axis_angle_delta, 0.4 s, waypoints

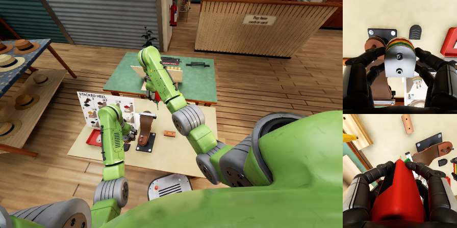R 572 -62 331, 0 0 -100, -68 73 0, 20, tips 19 -18 146, 18 18 145, -18 17 145, -18 -18 145. L 440 162 185, 1 0 -100, 42 91 1, 51, tips 19 33 146, 18 -33 146, -18 -34 146, -18 33 146. Base. Camera 102 -19 861, 52 -16 -84, -28 -96 0

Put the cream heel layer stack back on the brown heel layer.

right position: 0.0 0.0 0.1; gripper: 0.5; thumb: -0.2 2.0 -0.9; index: 0.1 -3.4 -1.9; middle: 0.1 -3.2 -1.8; ring: 0.1 3.1 -1.6
left position: -0.9 -6.1 0.1; rotation: -0.53 0.84 -0.11 0.4; gripper: 3.6; thumb: 0.0 -1.5 -0.4; index: 0.0 2.1 -0.6; middle: 0.0 2.3 -0.6; ring: 0.0 -2.3 -0.6
base: 0.0 0.0 0.0
